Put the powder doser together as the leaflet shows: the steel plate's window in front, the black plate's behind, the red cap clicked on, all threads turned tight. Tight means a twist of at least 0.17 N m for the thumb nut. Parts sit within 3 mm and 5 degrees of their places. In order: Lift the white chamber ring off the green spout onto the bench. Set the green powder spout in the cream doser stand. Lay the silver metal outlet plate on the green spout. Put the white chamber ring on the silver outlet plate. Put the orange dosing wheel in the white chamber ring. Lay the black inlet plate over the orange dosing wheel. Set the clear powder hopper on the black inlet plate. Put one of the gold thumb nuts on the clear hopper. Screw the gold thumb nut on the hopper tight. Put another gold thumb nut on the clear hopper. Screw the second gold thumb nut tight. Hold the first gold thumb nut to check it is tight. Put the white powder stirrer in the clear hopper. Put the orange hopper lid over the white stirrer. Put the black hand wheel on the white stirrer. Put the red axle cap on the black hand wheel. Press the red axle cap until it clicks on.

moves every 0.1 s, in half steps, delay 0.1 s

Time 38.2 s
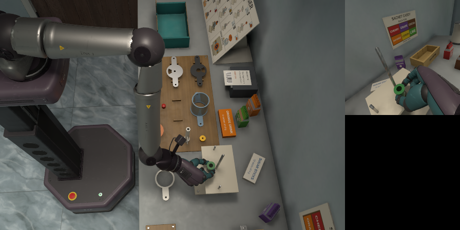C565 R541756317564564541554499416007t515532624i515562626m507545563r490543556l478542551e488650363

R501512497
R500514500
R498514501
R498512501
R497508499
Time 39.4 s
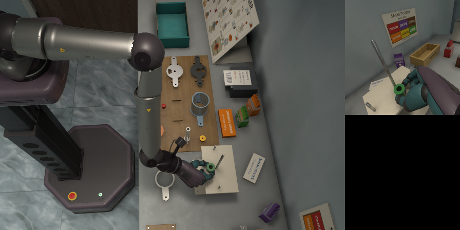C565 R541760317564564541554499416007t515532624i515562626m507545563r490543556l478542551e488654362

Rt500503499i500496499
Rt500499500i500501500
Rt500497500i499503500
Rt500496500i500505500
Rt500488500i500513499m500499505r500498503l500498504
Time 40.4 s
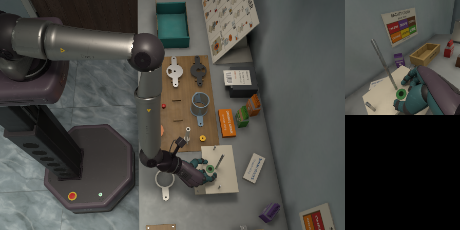C565 R541760317564564541554499416024t515520624i515575626m507543571r490541561l478540556e488654362

hold
Rr500500502
Rr500500502l501500501
Rr500500502l501500501
hold
R497496502r500499501
R488490516r500499501
R476480539500498500500e504480535
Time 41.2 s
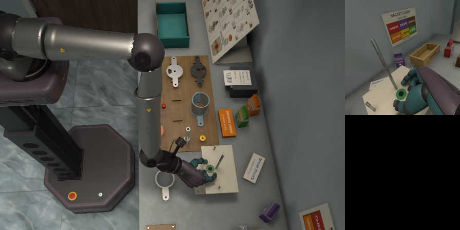C565 R541760317564564541554499416025t515519624i515574625m506543574r490541565l479540559e488654362

R460470567499496503500
R448462590496494505500
R441460606496492505500e497446583
R437466615495492507500t500494500i500506500e492450586
R438474620497492506500t500482500i500518500e488458590
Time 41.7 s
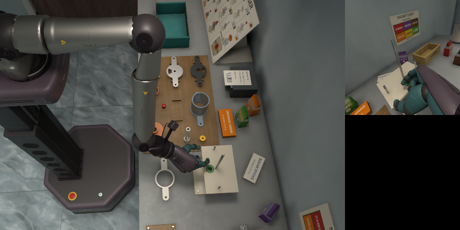C565 R534755329562566542556499417025t515519624i515574625m506543574r490540566l479540559e488646373

R441480622495490507500t500477500i500522500e482466589
R442486624494490506500i500517500e479470591
R445492624495490507500e473478590
R447500623497490506500e471480593
R450506624497490506500
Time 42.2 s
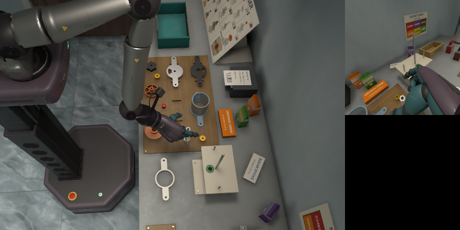C565 R522750355556571542561499421058t515497624i515597626m506543574r490540566l479540559e485638393

R453514627494492506500
R456520627494492506500
R461526627494492506500e455502586
R461532624495490507500e453506583
R466538624494490506500e450512582
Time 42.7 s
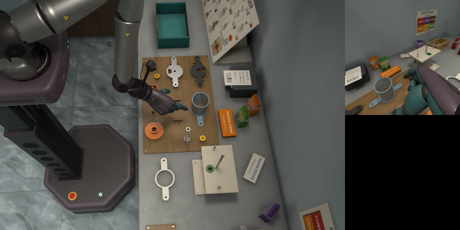C565 R511753385550575543567499425060t515496624i515598626m506543574r490540566l479540559e477636412

R470544624494492506500e451516575
R474548622494492506500e451522568
R478552621496492505500e453528562
R481558615496492505500e454536557
R486560608496494505500
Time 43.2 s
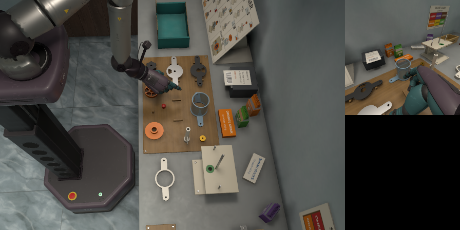C565 R505763412543579543571498430060t515496624i515598626m506543574r490540566l479540559e466640428

R492552586496494505500
R497540562
R500522532
R499510514
hold
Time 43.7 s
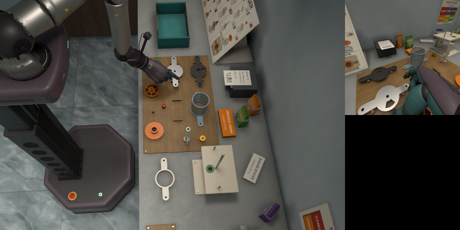C565 R503774430540582542574499433060t515496624i515598626m506543574r490540566l479540559e460647435

hold
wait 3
R500498496
hold
hold
hold
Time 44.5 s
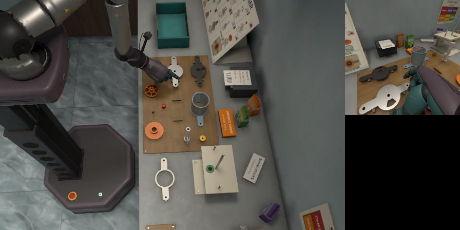C565 R503774430540582542574499433060t515496624i515598626m506543574r490540566l479540559e460647436

R508508509
R518522522
R526538533500498500500
R529546534
R522548526
R517540518
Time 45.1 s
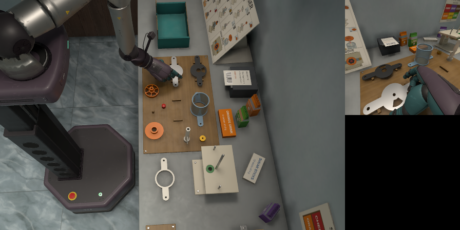C565 R507780435539582542575499433060t515496624i515598626m506543574r490540566l479540559e460652436

R508526509
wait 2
Rt500505500i500496500
hold
Rt500505500i500496500
Rt500505500i500497500
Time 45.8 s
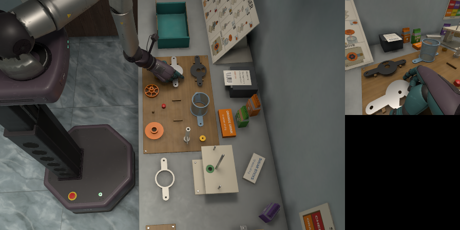C565 R510785438539582542575499433055t515499624i515594626m506543574r490540566l479540559e460658435

Rt500505500i500496500
Rt500505500
Rt500501500i500501500
Rt500507501i500495501m500500499r500500499
Rt501513501i501488501m501500497r500500497l500500498
Rt501516500i501483500
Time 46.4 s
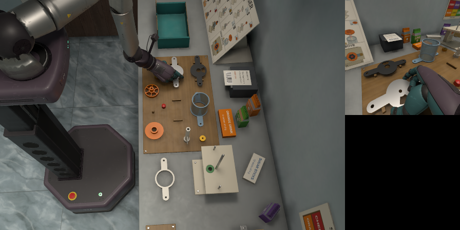C565 R510785438539582542575499433049t515504625i515592626m506543573r490540566l479540559e460658435

R499496498m500500497r500500497l501500497
R499484498m500500497r500500497
R499470498m500500497l501501498e493472508
R499458498t500516499m500500497r500500497l500500498e498462508
R499456498m500500497l500500498e495460507
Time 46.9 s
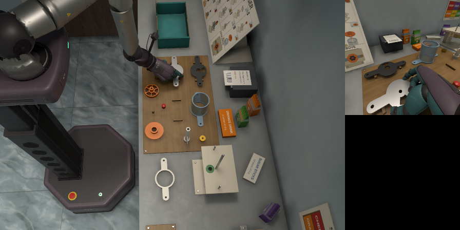C565 R510782437539582542575499433047t515504625i515590626m506544568r490540561l479540555e460656436

R499468498m500500497r500501497l500500498e498472501
hold
Rt501515500m500500497r500501498l500501498
hold
hold
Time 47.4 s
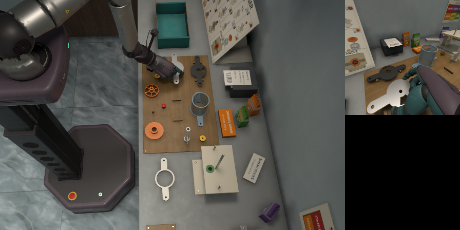C565 R510778438539582542575499433047t515505624i515590626m506544564r490541558l478541552e459651436

R506486483m500501499r500501499l500501499
R514472464
R527450438
R534436423t502516500m500501500r499501499
R536424410
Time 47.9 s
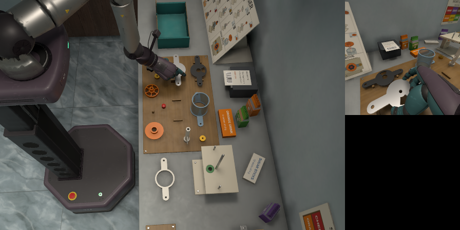C565 R513773431539582542575499433048t515505624i515590626m506544563r490542557l478542551e462647434

R535418405
R533416402
R531416401
R530418400500502500500
R527420399e521428432
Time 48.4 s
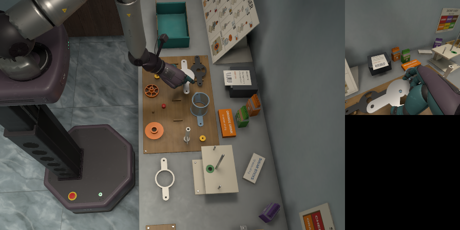C565 R520756411539582542575499433048t515505625i515590626m506545563r489542556l478542551e470631422

R529422398e518430427
R528422396e513428423
R528424393
R526426393
R526430390
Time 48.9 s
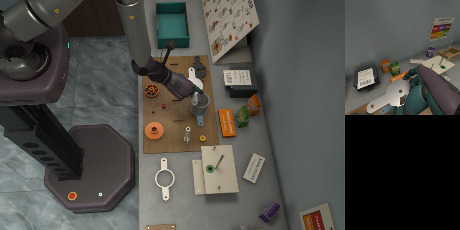C565 R526741392539582542574499433048t515505625i515590626m506545563r489542556l478542551e473616405

R525434388
R526438385
R527440383e491454406
R528446382
R529452379
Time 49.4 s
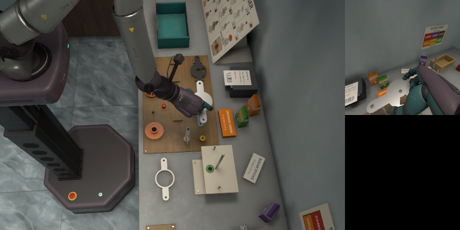C565 R533726365539582542574499433048t515505625i515590626m506545563r489542556l478542551e473603384

R528460377
R529468375
R532478375e494502406
R532490375500502500500e499514410
R534502379e504526415
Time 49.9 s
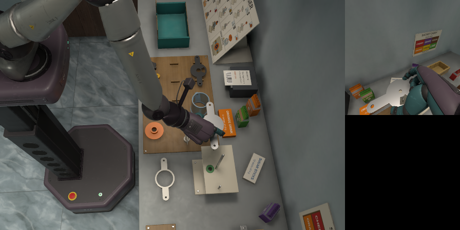C565 R539719339539582542574499433048t515505625i515590626m506545563r489542556l478542551e471599363

R534510388e504534419
R530512408e506534434
R522510434
R512504465
R505500485
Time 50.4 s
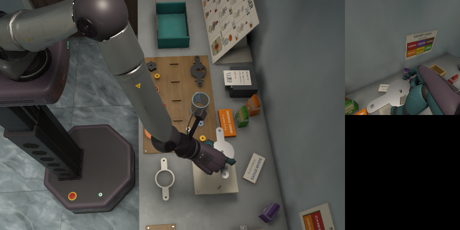C565 R546721319539582542574499432048t515505625i515590626m506545563r489542556l478542551e471605347

hold
hold
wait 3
R496498505
hold
hold
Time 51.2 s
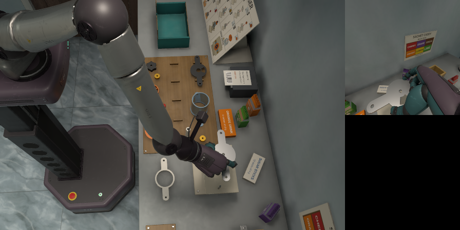C565 R547721317540582542574499432048t515505625i515590626m506545563r489542556l478542551e472606346

hold
Rt500515500r500501500
hold
R498500501
R500502500500498500500
R502506499500496500500
R502510499
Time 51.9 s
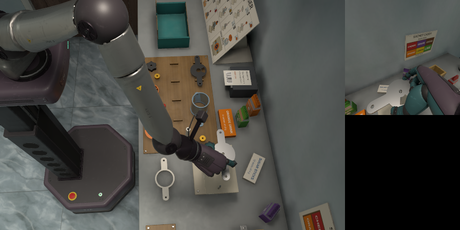C565 R547721318539582542574499433048t515505625i515590626m506545563r490543556l478542551e472606346

R499516498
R497520499
R496528500
R498544501
R498560501
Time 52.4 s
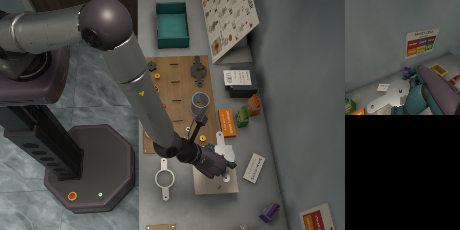C565 R547726318539582543575499434048t515505625i515590626m506545563r490543556l478542551e473609344

R498578501
R496588500
R496590500e531582498
R497582499
R498562501
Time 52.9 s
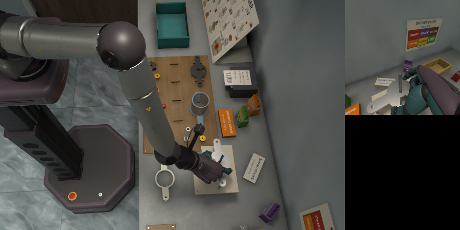C565 R547743318539582543575499434048t515505625i515590626m506545563r490543556l478542551e479623343

R498544501
R497528502
R498524501
R498528501
R498536501
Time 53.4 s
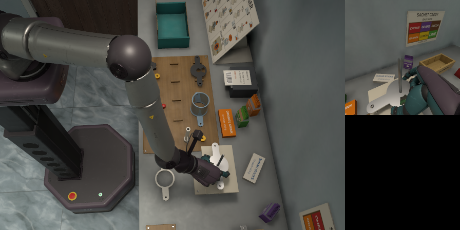C565 R547752318539582543575499434048t515505625i515590626m506545563r490543556l478542551e482632342

R497540502
R498536501
R498524501
Rt501512500i500489501
Rt500504500i500496500
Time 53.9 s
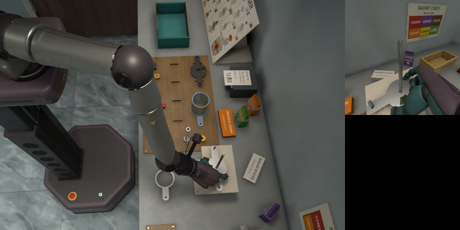C565 R547760318539582543575499434048t515505625i515590626m506545563r490543556l478542551e483640341

Rt500499500i500501500
Rt500497500i500503500
Rt500495500i500505500
Rt500493500i500505500m500499505r500498503l501498502
Ri500503500m500499506r500497504l500499503
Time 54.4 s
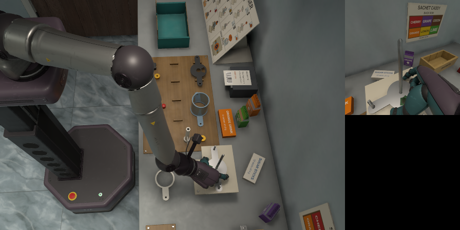C565 R547760318539582542575499434055t515501625i515595626m506545563r490543556l478542551e483640341

Rt500497500m500500506r500498507l501498506
Rm500500506
Rm500499505r500500504l500500503
Rm500499504l500500502
Rr500500502l500500502
